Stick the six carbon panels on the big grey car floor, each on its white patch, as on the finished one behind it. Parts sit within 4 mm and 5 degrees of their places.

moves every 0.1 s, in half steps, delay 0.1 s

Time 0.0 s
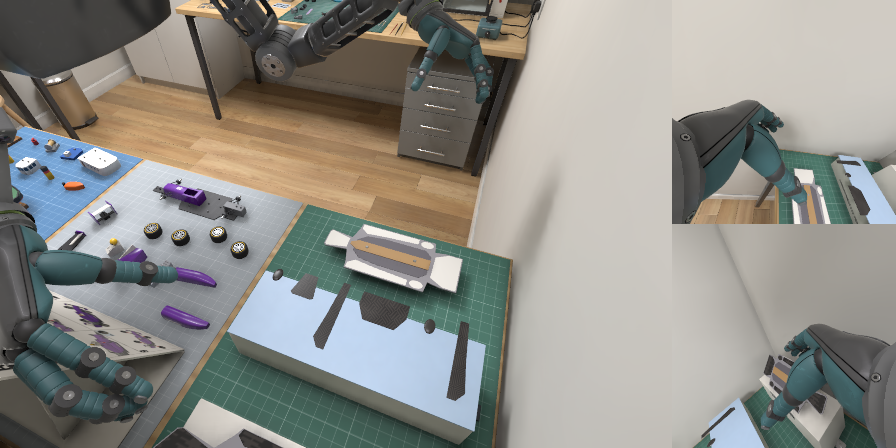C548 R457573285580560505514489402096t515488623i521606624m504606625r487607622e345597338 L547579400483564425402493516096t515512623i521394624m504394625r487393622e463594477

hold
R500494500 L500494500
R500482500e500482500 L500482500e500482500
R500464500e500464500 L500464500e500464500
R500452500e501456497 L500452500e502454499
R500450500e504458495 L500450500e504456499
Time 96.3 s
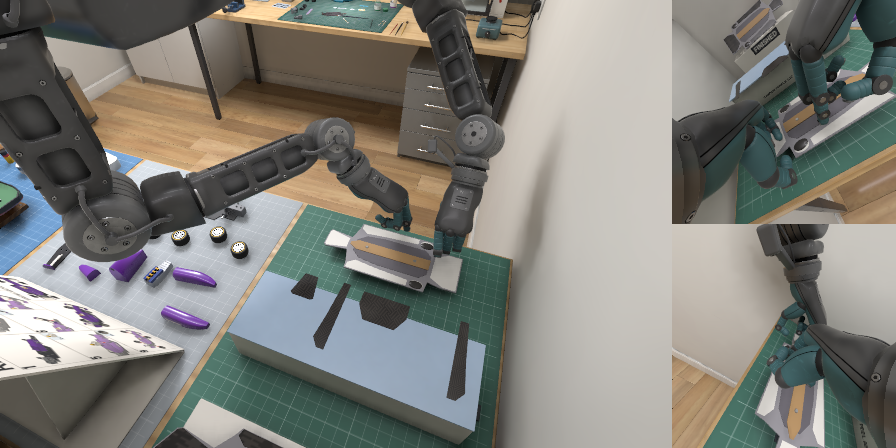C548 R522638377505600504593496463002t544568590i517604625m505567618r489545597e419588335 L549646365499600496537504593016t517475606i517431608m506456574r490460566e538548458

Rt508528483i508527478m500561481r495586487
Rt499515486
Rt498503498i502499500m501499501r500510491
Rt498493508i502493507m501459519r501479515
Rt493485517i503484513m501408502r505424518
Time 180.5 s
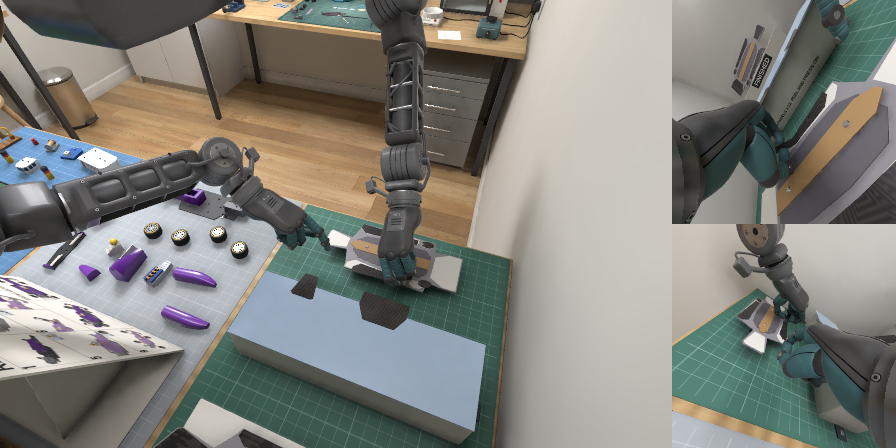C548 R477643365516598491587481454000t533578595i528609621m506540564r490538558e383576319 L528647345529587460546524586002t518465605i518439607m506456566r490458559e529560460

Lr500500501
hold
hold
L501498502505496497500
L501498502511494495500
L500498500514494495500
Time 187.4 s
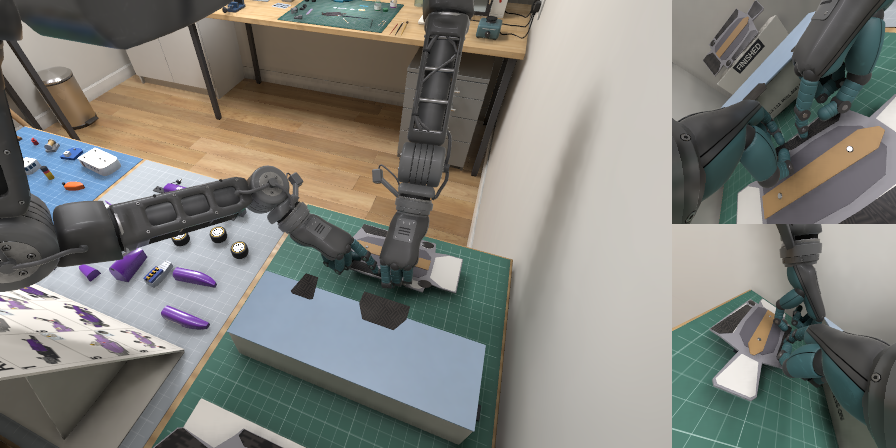C548 R499650356521597490586477455000t533578595i529614620m506540564r490538558e397582320 L524648347509599490540505592001t518465606i518441608m506456569r490458561e541533430

Lt500501500i500499500
Ri500489504 Lt500504501i499496500
Lt500506501i499494500
Ri500488504 Lt500506501i499493500m500500502r500501502
Ri500488504 Li499493500m500501503r500501504
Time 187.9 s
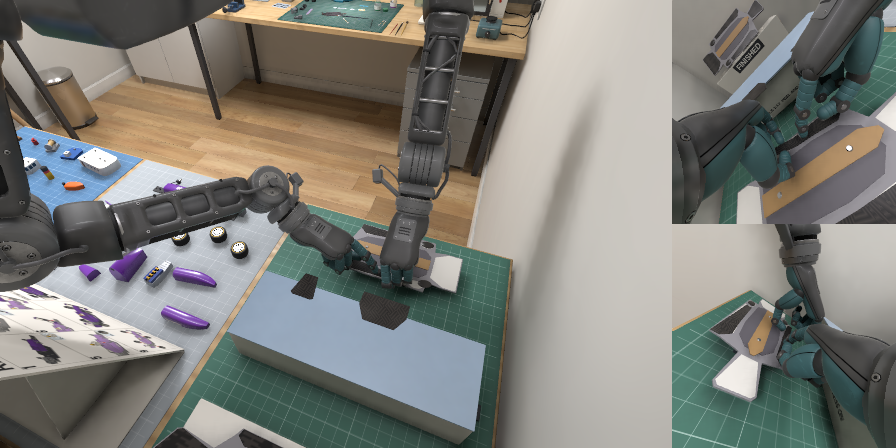C548 R499650356521597490586477454000t533578595i529613620m506540564r490538558e397582320 L524648347509599491540505592006t518469607i518439607m506456569r490458561e541533431

Ri500487504 Lt500502499i499493501m500501503r500501504
Ri500487504 Li500498500m500500504
Ri500487504 Li500501500r500500502
Ri500487504 Li500502500
Ri499487504
hold
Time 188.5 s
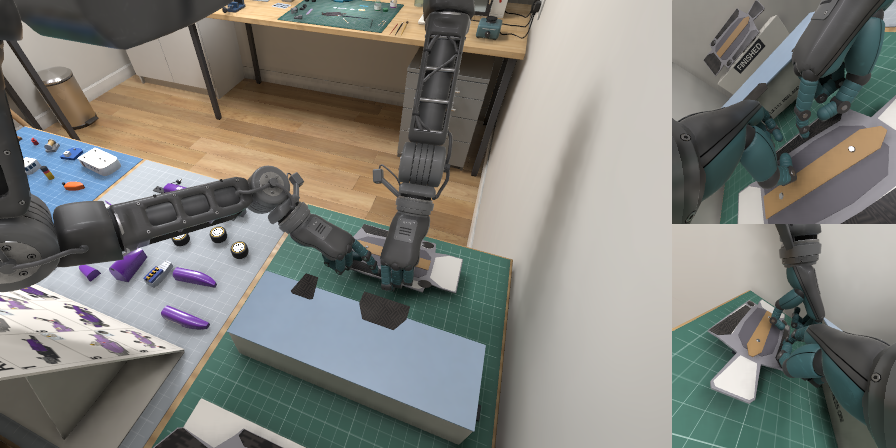C548 R500650356521597490586476454000t533578595i529611621m506540564r490538558e397582320 L524648347509599490540505592012t518472606i517434608m506457574r490459566e541532430

Ri499486504
hold
Ri499486505
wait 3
R494512502i499487504 L498496501t500502500i500499500
R494510502 L500492500501498502500
R496508501 L518488495502492506500
R497508499 L538484488503486508500i500499500e492434428
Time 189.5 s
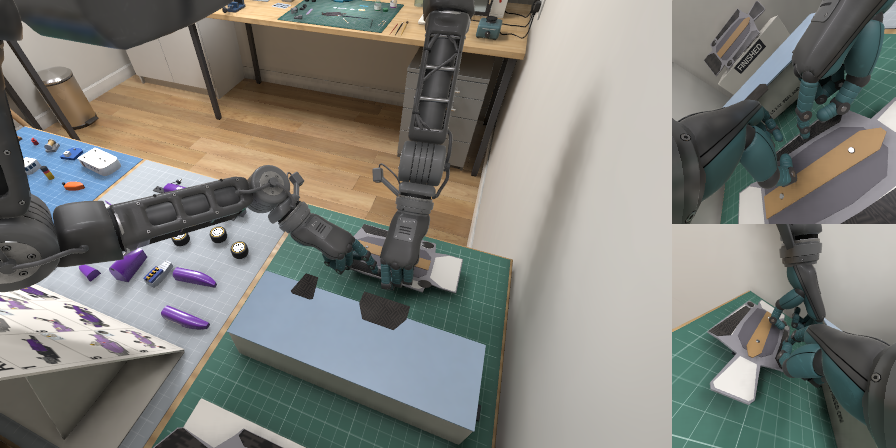C548 R500650356521597490586476454000t533578595i529610622m506540564r490538558e397582320 L524647347509599491539505592013t518473606i517433608m506457574r490459566e541532431

R499506498 L552486484505484507500e493464461
R497506502 L548498492506486508500e495498486
R497508499i499489503 L545502488504486509500e494508492
R502508499501500504500i499489502 L544504489504486509500e494512495
R503508498 L528504495503490505500e496508498
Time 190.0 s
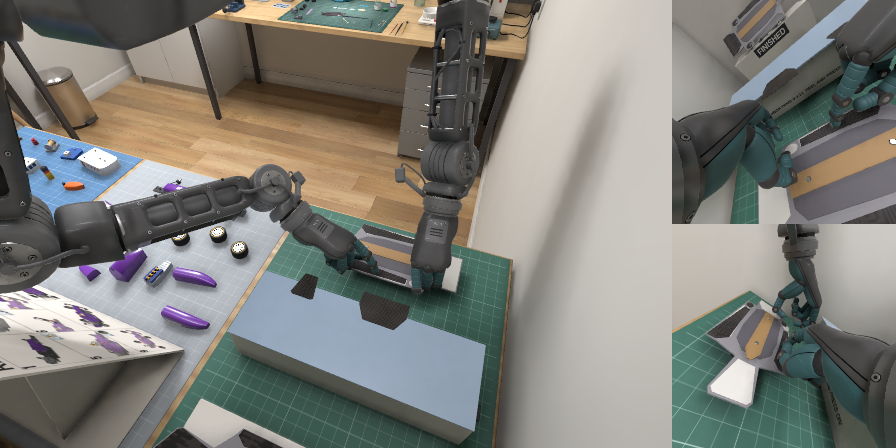C548 R500649355520597490586477454000t533578595i529607623m506540564r490538558e397582319 L536645344502600495528504596014t518474606i517432608m506457574r490459566e540524421

R503510498 L512502499e500508500
R502510499i500495501 Le501502502
Ri500497501
Ri501498501
Ri501499501
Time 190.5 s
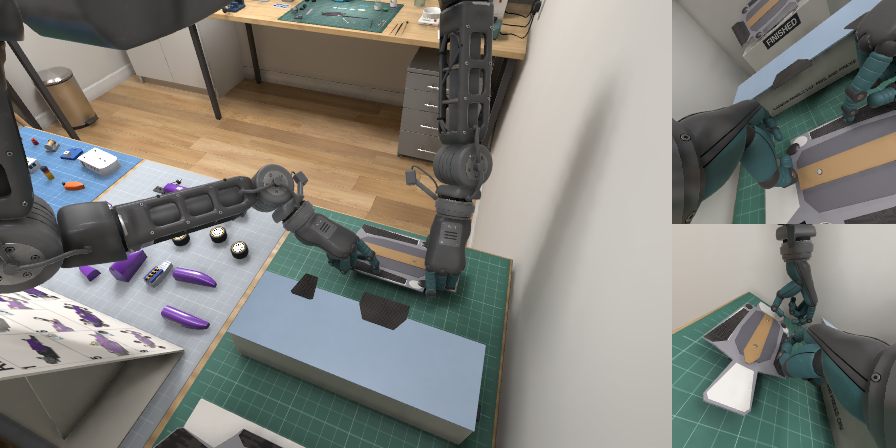C548 R502649355521597490586477454000t533578595i528603623m506540564r490538558e398583320 L539646343500600497523503597014t518474606i517432608m506457574r490459566e539526420

Ri501500500 Lt500499500i500501500
R502510499 L497504502498502501500i500502499
R505508497 L492508503t500496499i501504498m500500498r500500498
R507508495 L492512503498502501500t499499500i500501500m500499500r500501500e500518510
R507506495i500499500 L494512502498502501500t500497499i501503499m500500498r500500498e500520510
R505506497i500500501 L495512503t500500501i500500501m500500501r500500501e498516508
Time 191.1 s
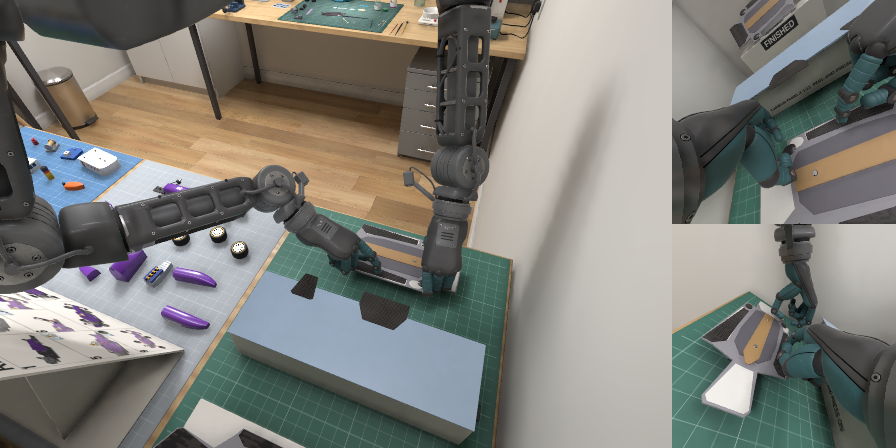C548 R502649355520597490586477454000t533578595i529605622m506540564r490538558e399583319 L538647344499600496525504597011t518471606i518435606m506457573r490460565e539528422

R505506497i500501500 L497508499t500498499i500503499m500500499r500500499e498512504
R507506495 L500506500t500501501i499499501m500500502r500500501e498508504
R507506495i500503499 Lm500500501e499508503
L500502500r500500501
R502504499i499503500 Lt500502501
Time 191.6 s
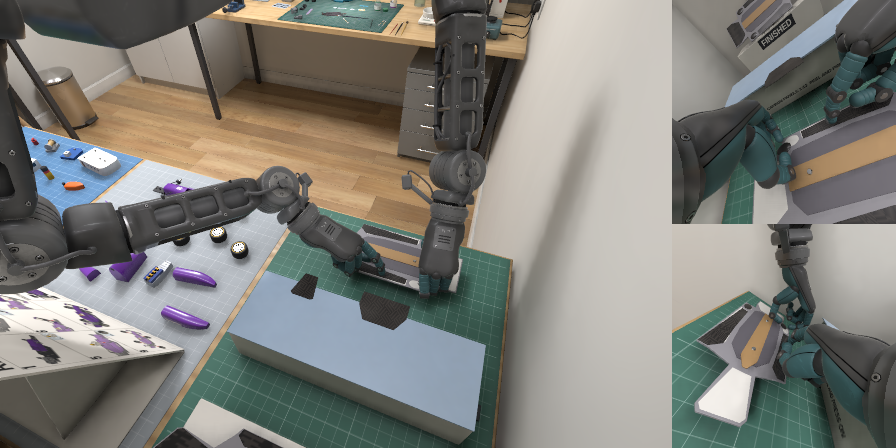C548 R504649354520597490586478455000t533578595i529607622m506540564r490538558e400583319 L537649344499600495525505597009t518470606i518435607m506457574r490460565e539531423

Ri499503500
hold
Ri500502499 Lt500502501
R505504497i500500499 L501500502502502499500
R513504494 L501498502503506498500
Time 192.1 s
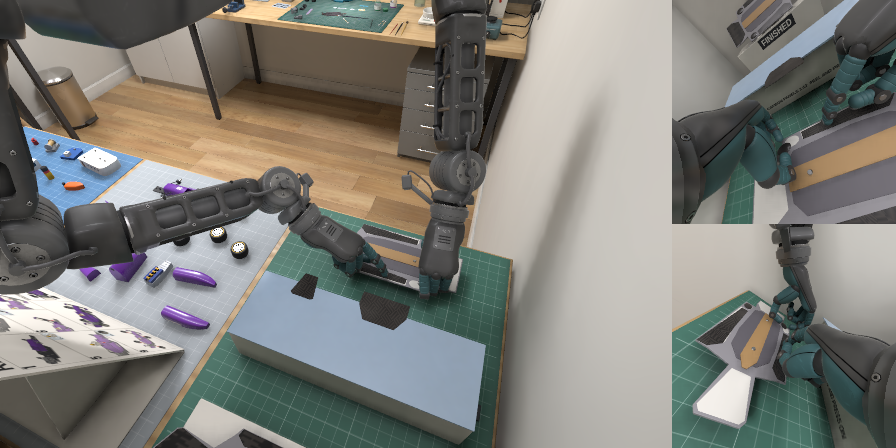C548 R504649354519598490586478455000t533578595i529611621m506540564r490538558e400583319 L537649344499600496525505597010t518471606i517435608m506457574r490460566e539531423

R520502491 L501498502504514499500t500502501
R522502490500500500500i500499501 L503498501504522499500t500501500e492496481
R522504490 L503498498503526498500t500499500
R522504490 L503500498502524499500e493510490
R513504494i500498501 L502502499502518499500
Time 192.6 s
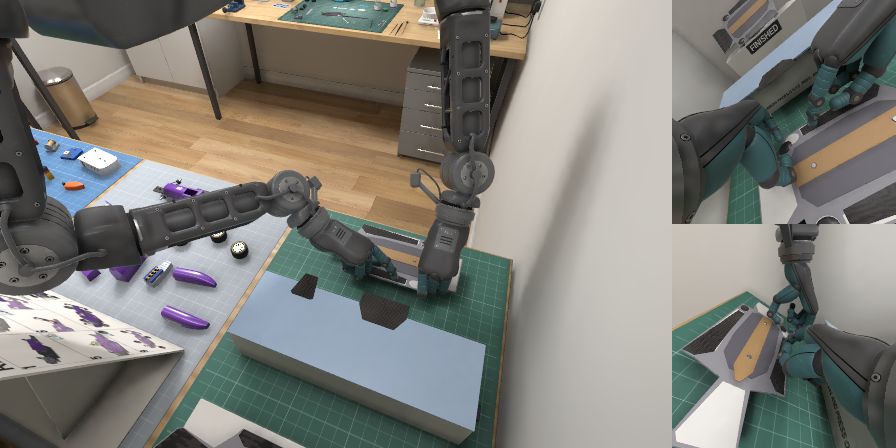C548 R509650352520598490586478455000t533578595i529612621m506540564r490538558e404584319 L538649344500600499541501591012t518472607i517435608m506457574r490460566e537530418

R496504501 L500506500e497512502
R489504505
L500504500
R497504502i500495502
Ri500494502
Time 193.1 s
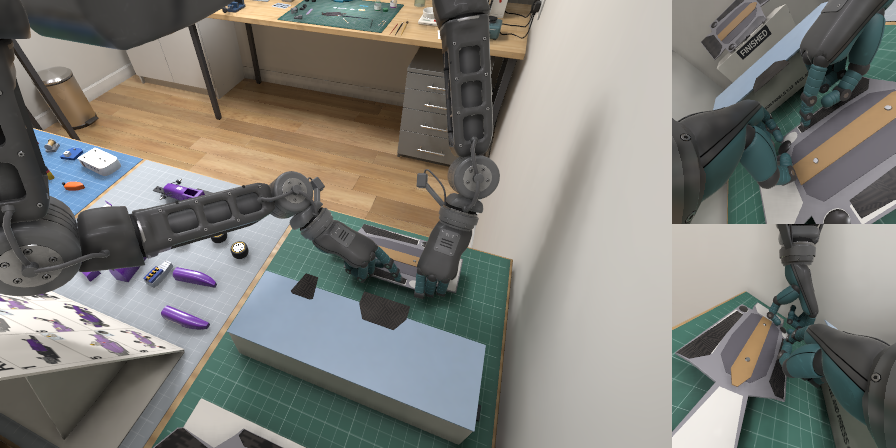C548 R509650351520597490586478454000t533578595i529614620m506540564r490538558e404584319 L538649344500600500546500589011t518471606i517435607m506457574r490460566e536531418

Lt500499500i500501501
R487502506i500493502 Lt500495500i501504501
R475504513 Li501505500
R459504518i499493502e479494497 Li501505500
R450504522501500504500e474492498 Lt500498500i500505500
R443504527i499493503e470492501 Li500505500
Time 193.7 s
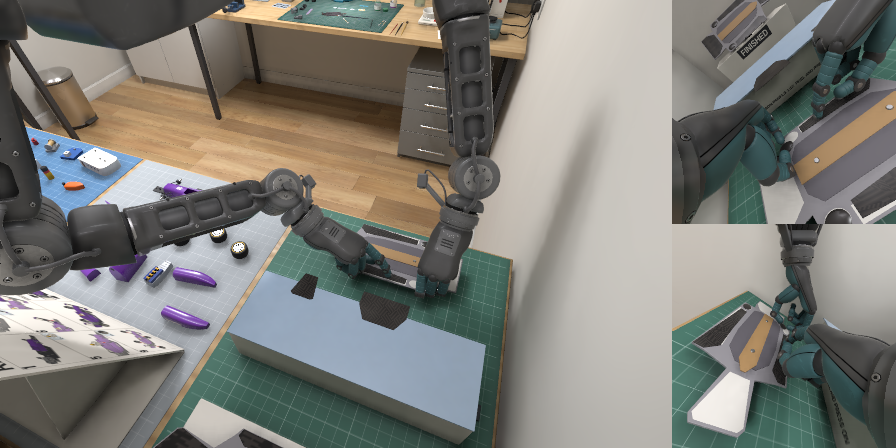C548 R504650354520597490586478454000t533578595i529611620m506540564r490538558e401583319 L538649344500600500546500589003t518467607i519440608m506457574r490460566e536531418

R439504532 Lt500502499i500500499
R437504529 L499502503t500500499i500501499m500500498r500500498
R439504527502498503500i499492503 Lt500499499i500503499m500500497r500500497
R450496522 Lm500500497
R469486514501500504500i499491503 Lm500500497r500499497
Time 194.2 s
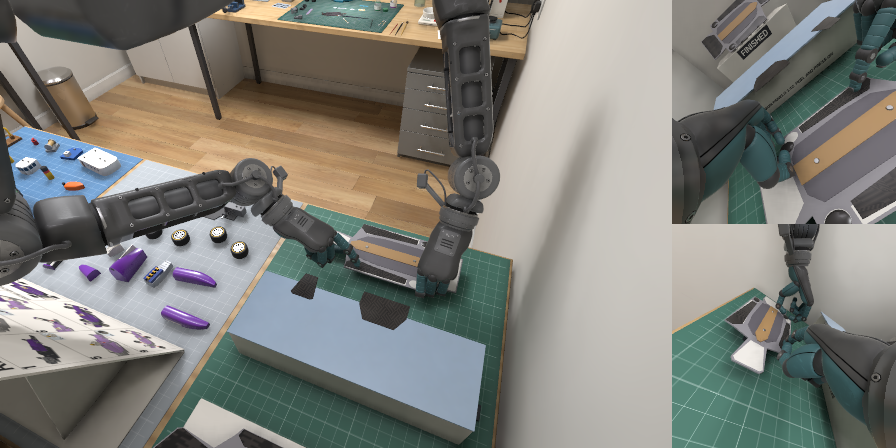C548 R489649360519598491587479455000t533578595i529611621m506540564r490538558e392581320 L538649344500600500546500589003t518467606i518441608m506457572r490460564e536531418

R487488506 Lt500499500
R497496502i500498500 Lm500500498
Ri501505498
Ri501506498 L500500500
hold
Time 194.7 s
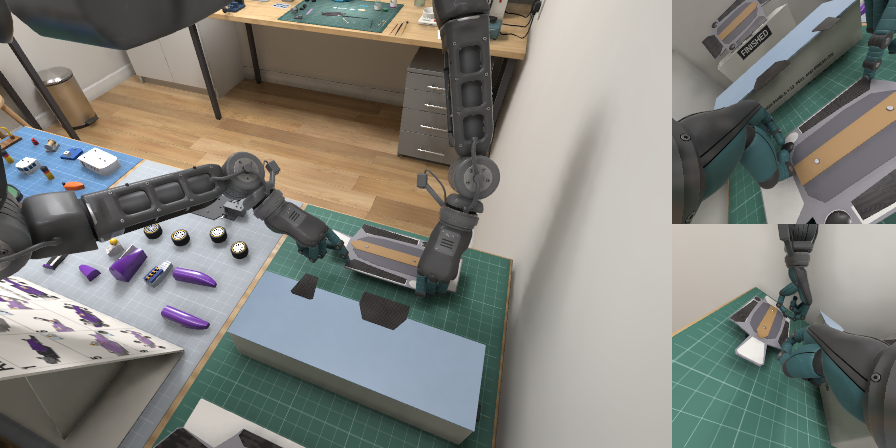C548 R487647361517598491587480454000t533578595i529606622m506540564r490538558e389580320 L538649344500600500546500589003t517466606i518441608m507457569r490459561e536531418

Ri500502499
Lt500499500
Ri500501500
R504500499 L499500503
R509496496 L501500504498502501500t500501500i500500499m500500502r500500501
R514492495 L502498506497506502500t500504501i500496500r500501504
R515492494499500498500 L500496507497510502500t500505500i499494499m500500502r500501505e505510514
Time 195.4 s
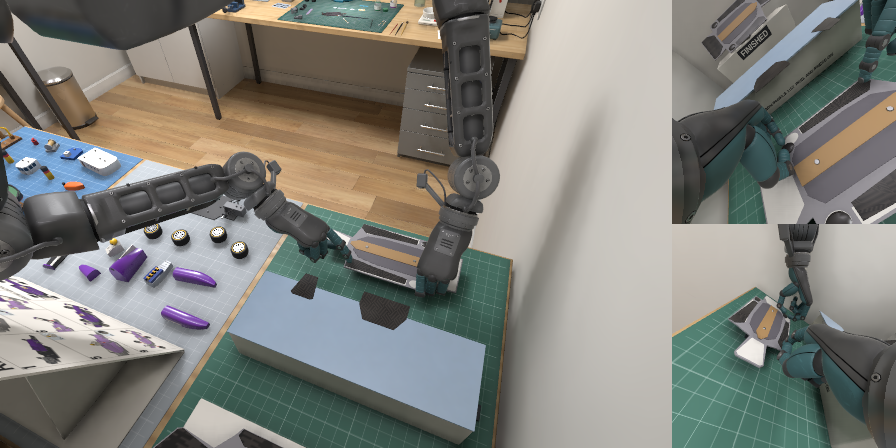C548 R488647361517598491587480455000t533578595i529610621m506540564r490538558e390580320 L538649344500600499547501588002t517466606i518440608m507457570r490459562e537532419

R517492493 L499496506497514502500t500504501m500500502
R516492491 L499500503497514502500t500502500m500500504
R517492493 L498502501497512502500i500499500e497518509
R515494494
R515494494 L501504502498502501500
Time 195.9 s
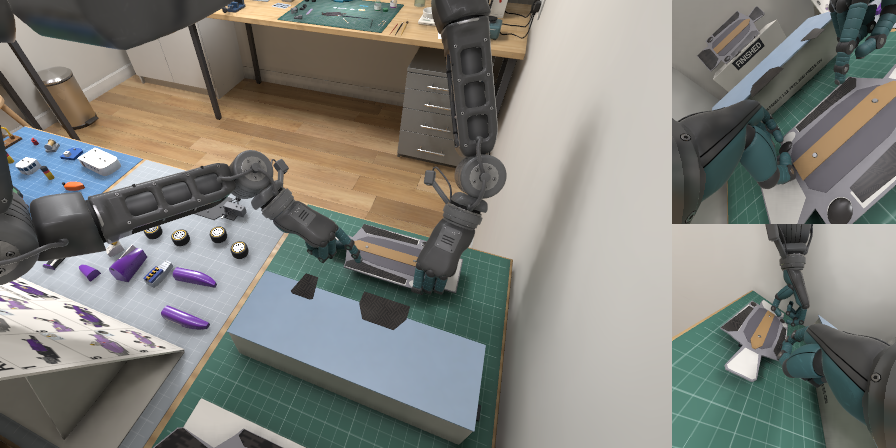C548 R492645359518598490587479455000t533578595i529610621m506540564r490538558e392580320 L538649345498600496556504583009t517470606i518435608m507457574r490460566e537534421

R515492494 Le499510506
R514492495 L500504500
R508496497
hold
R500500500 Lt500501501
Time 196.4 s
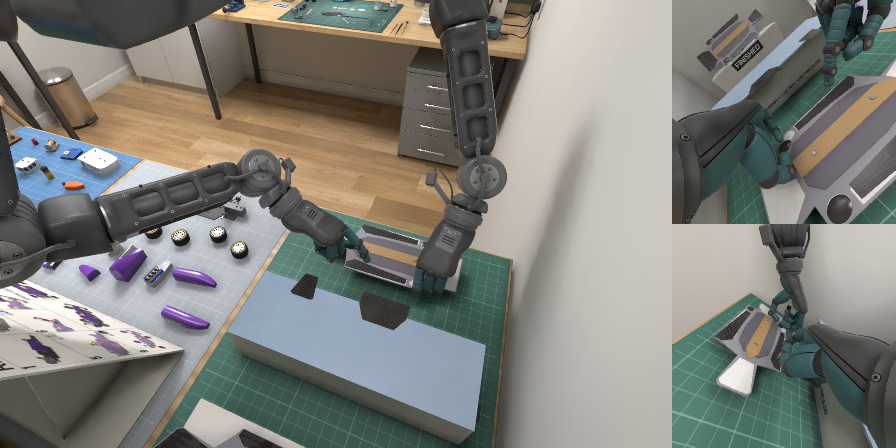C548 R495643358518598490587480455000t533578595i529610621m506540564r490538558e393581320 L538649345497600496557505582009t518470606i518435608m507457574r490460566e536536422

hold
L499502498
L496502498502500499500e500504500
L494502495e498506501
L493502493500498500500e498506501
L493502493500496500500e498506501
L493502493500494500500e499506503
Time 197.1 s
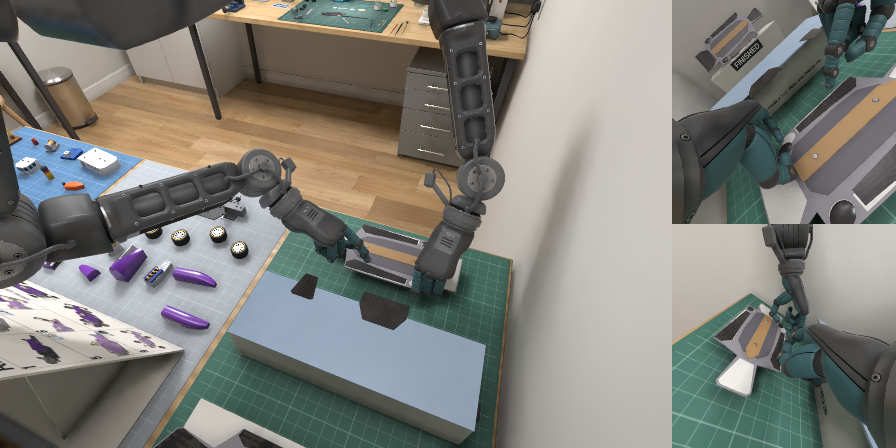C548 R495643358518598490587479455000t533578595i529610621m506540564r490538558e393581319 L537649344498600497556504582010t518471606i518435608m507457574r490460566e536537422

L492502491500494500500e499506503
L490502492500492500500e501506502
L489502491498492501500
hold
hold
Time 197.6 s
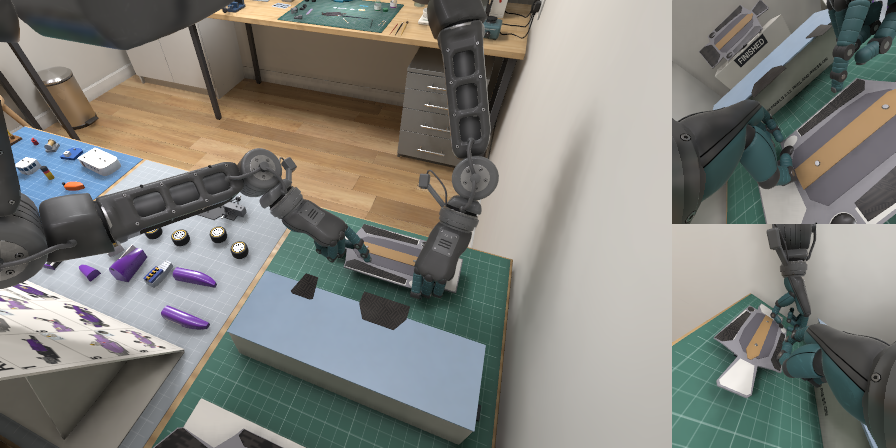C548 R496643358518598490587479455000t533578595i529610621m506540564r490538558e393581319 L537649343499600497551503586011t518472607i518435608m507457574r490460566e537537424

hold
L490502492t499498499
L489500491t499497499e497508502
Lt499497498e498508504
Lt500495498
Lt500495497
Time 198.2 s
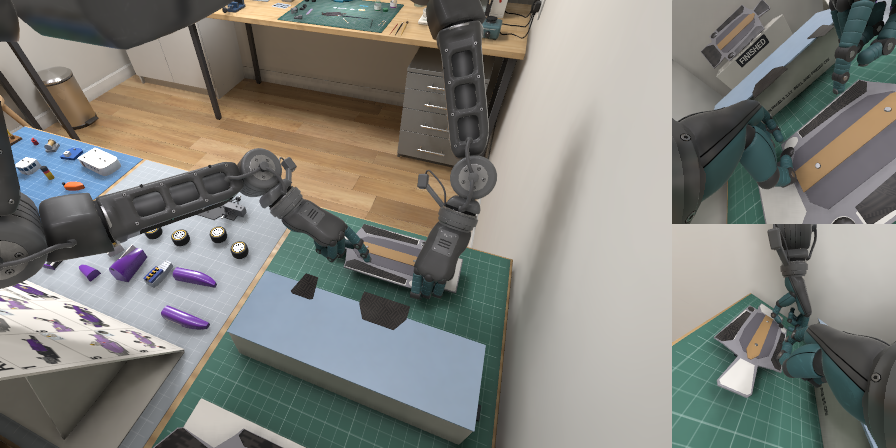C548 R496643358518598490587479455000t533578595i529610621m506540564r490538558e393581319 L536649343499600497551503586013t517474608i518435608m507457574r490460566e537538424

hold
Lt501494497
hold
L499498498t501499500
Lt500502501e502502506
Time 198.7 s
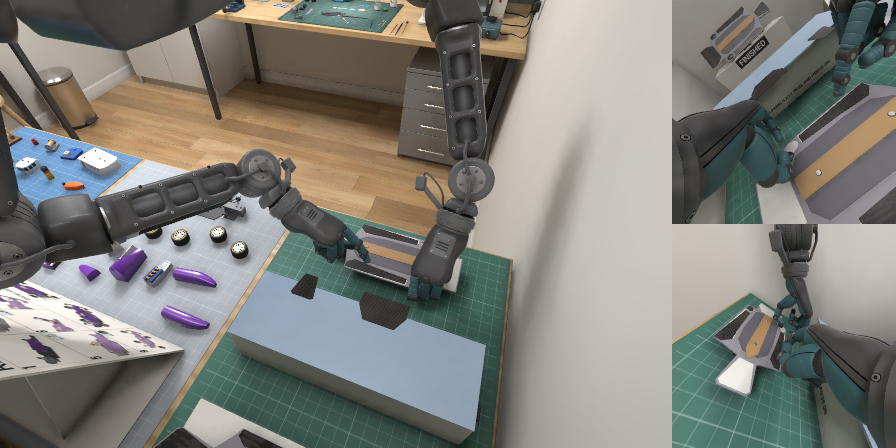C548 R495643358518598490587480455000t533578595i529610621m506540564r490538558e393581319 L535649342498600496551504586007t517468605i518435608m507457574r490460566e537538424

L500496500t500503502
L498496501
L500496500e500504507
Le500506507
L500500500
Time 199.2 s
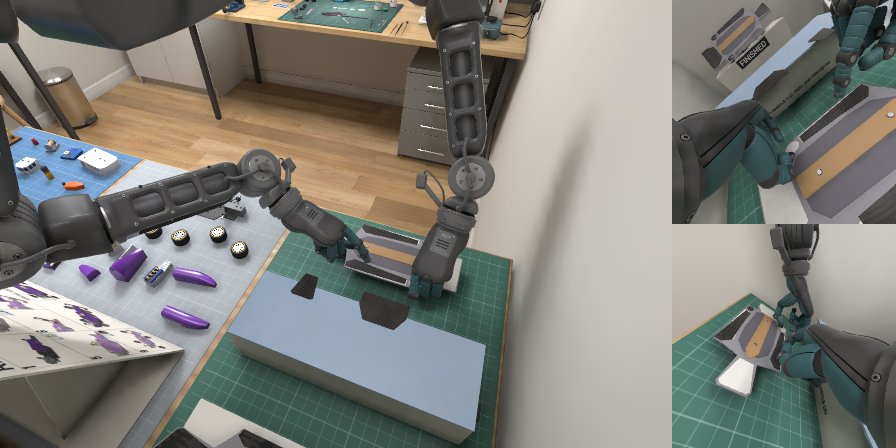C548 R495643358518598490587480455000t533578595i529610621m506540564r490538558e393581319 L535648342498600496551504586010t518471607i518435608m507457574r490460566e537538426

hold
hold
L500500500
L500500500502500499500
L506498501509496496500e500488490
L512496504516492491500
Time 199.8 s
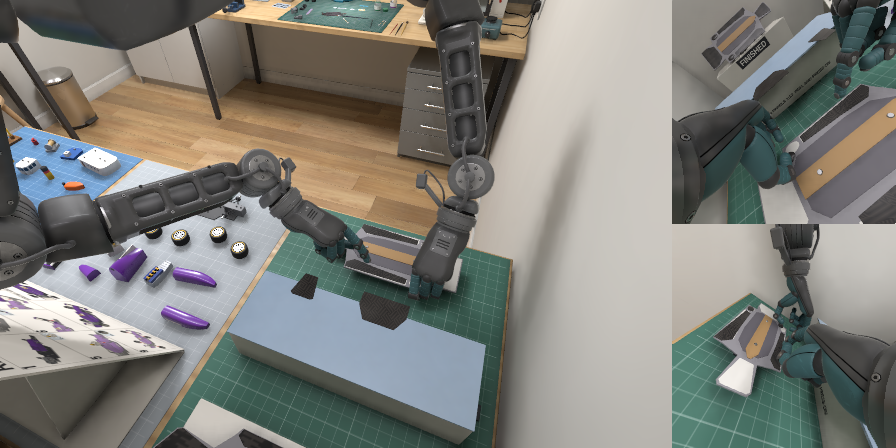C548 R495643358518598490587480455000t533578595i529610621m506540564r490538558e393581319 L535648342498600497551503586010t518471607i518435608m507457574r490460566e537538426

L518496505518490490500e501470473
L519498504518488490500e497474475
R500500500 L515502504517488493500e494482473
L511504505513490494500e495486482
L505508504507494495500
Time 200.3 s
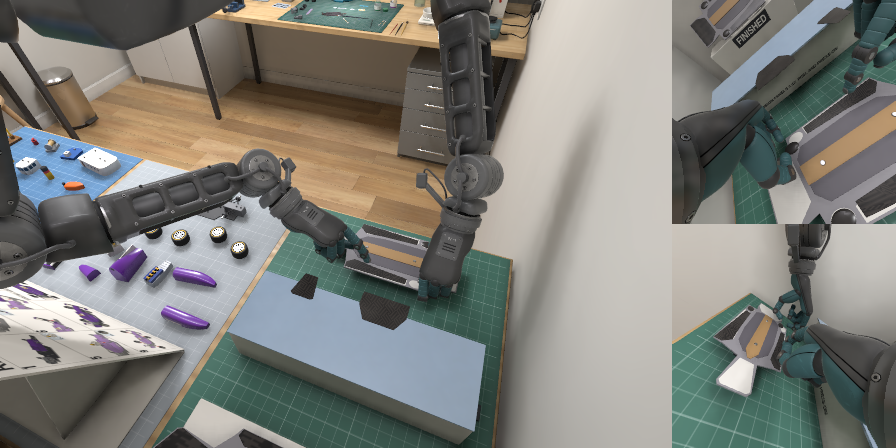C548 R495643358518598490587479455000t533578595i529610621m506540564r490538558e393581319 L540647344505599513542486590010t518471607i518435608m507457574r490460566e537532419

L503510505502496499500
L502506503
L502502506500498500500e503508512
L502500506
L502502506
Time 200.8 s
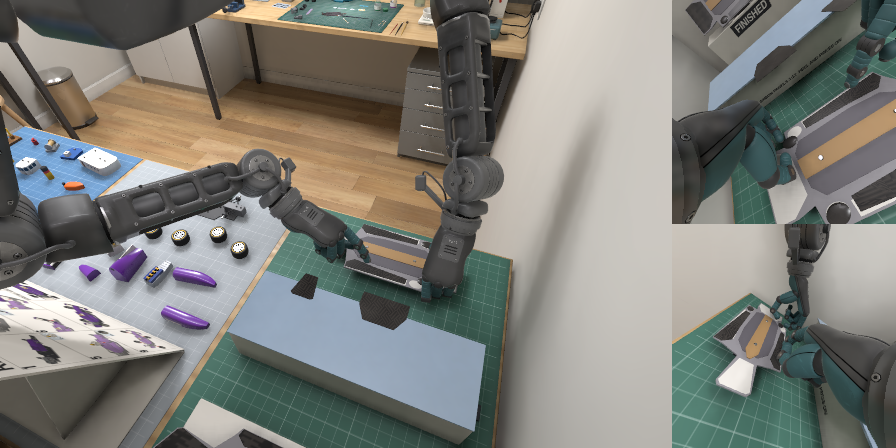C548 R495643358518598490587479455000t533578595i529610621m506540564r490538558e393581319 L541649345506599516538483591010t518471607i518435608m507457574r490460566e536533419

L502500503
L501500502
Li500501500
hold
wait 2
L499498503i500502500e504504509
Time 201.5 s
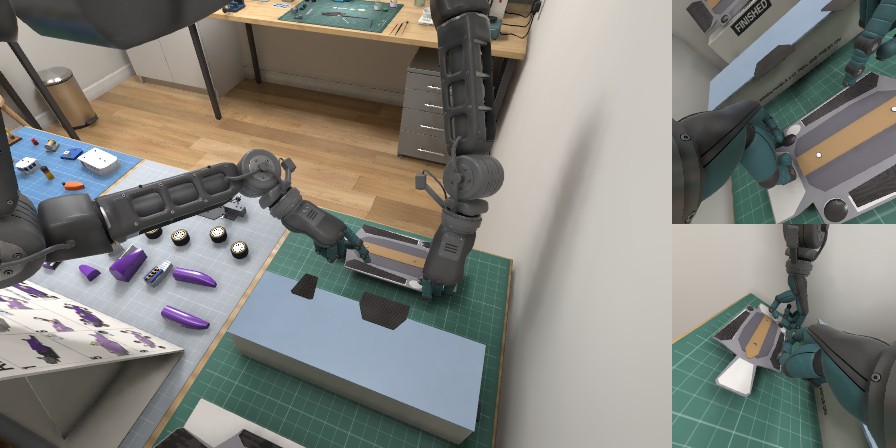C548 R495643358518598490587479455000t533578595i529610621m506540564r490538558e393581319 L541649346506599516538483591010t518471607i517435608m507457574r490460566e537533420

L499496503e505504514
L501496502e503504508
L501496502e503502508
Li500499500
L498498501i500499500
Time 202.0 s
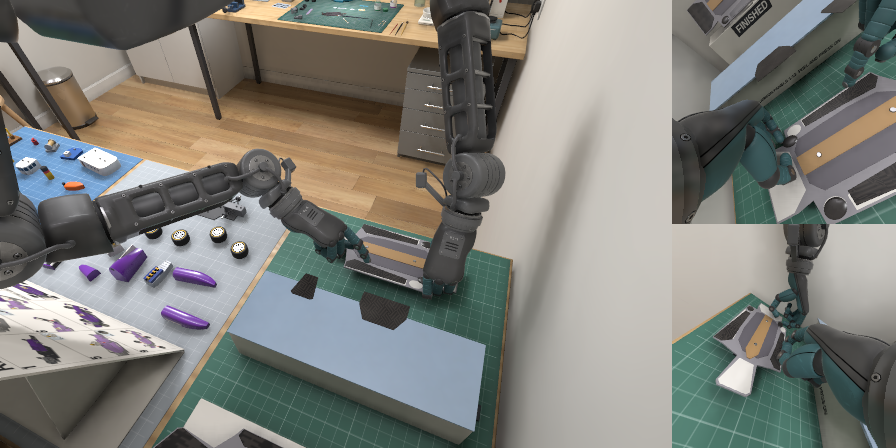C548 R495643358518598490587479455000t533578595i529610621m506540564r490538558e393581319 L541648346507598516538483591010t518471607i518436608m507457574r490460566e538534422

hold
hold
hold
L499502498491504504500t500498499i500502499e500528529
L502502499480508509500t500496498i500504498m500500498r500500498
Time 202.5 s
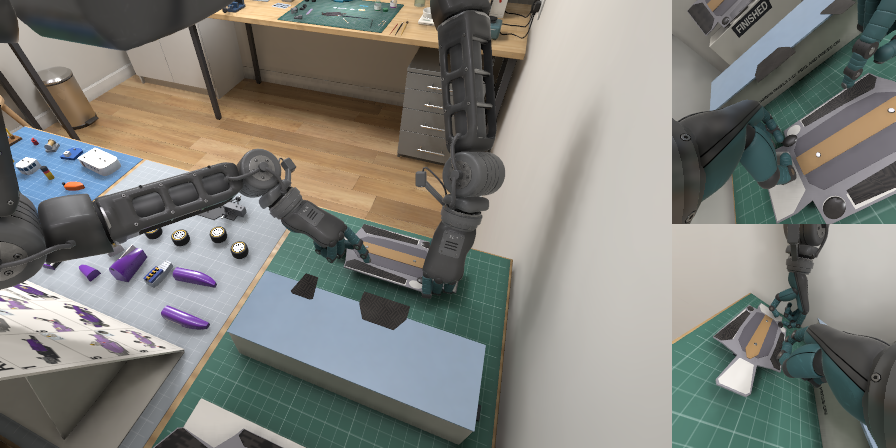C548 R495643358518598490587480455000t533578595i529610621m506540564r490538558e393581319 L541648346506598516538483591010t518471607i518435608m507457574r490460566e538533423

L502504503476506511500t500499499i500501499m499500500r500500499
L502502499476502511500t500497499i500502499m500500499r500500499
L499502498478500510500t500496499i500504499m500500497r500500497
L501504502480500509500t501495499i501505499
L501502502486500505500t500500501i500499501m500500502r500500502
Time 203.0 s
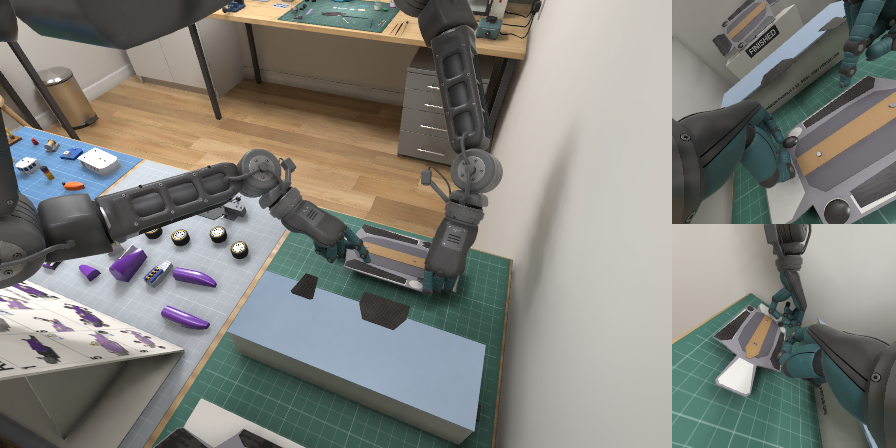C548 R495643358518598490587480455000t533578595i529610621m506540564r490538558e393581319 L541649345498600496542504591004t518467605i518439606m506457573r490460565e536546436

Lt500502501i500499501m500500503r500500503
L499500498t499503502i499498502m500500502
Lm500499501
hold
hold
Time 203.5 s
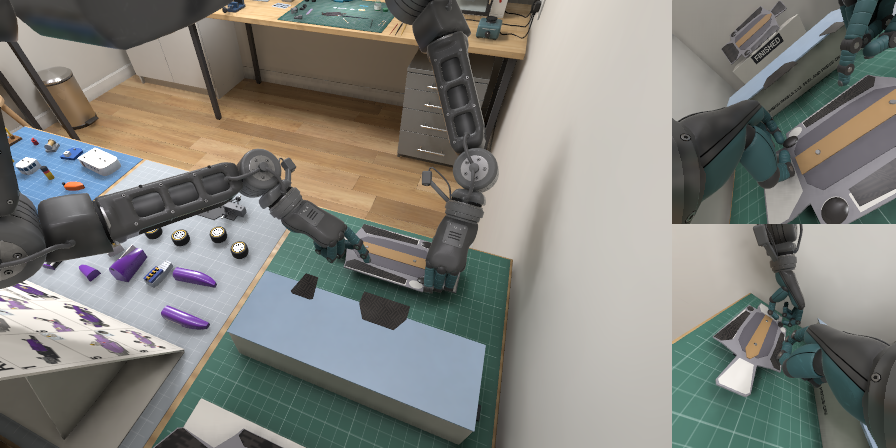C548 R495643358518598490587479455000t533578595i529610621m506540564r490538558e393581319 L541649345496599490542511590005t517467607i518438608m506457574r490460566e535549438

hold
L497500499500494500500t500495500i501506500
L497502499500488500500
L498504501500486500500i501506500
L497502499500486500500i500506499
